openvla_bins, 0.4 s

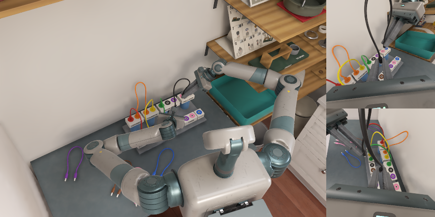R 115 -75 1700, -67 54 51, -20 -79 57, 13. L 61 6 1640, 16 -37 92, 98 17 -10, 13. Base. Camera 1559, 3 -62 -78

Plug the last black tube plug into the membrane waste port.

92 112 163 126 106 88 1 111 162 167 133 85 73 1 128 128 128
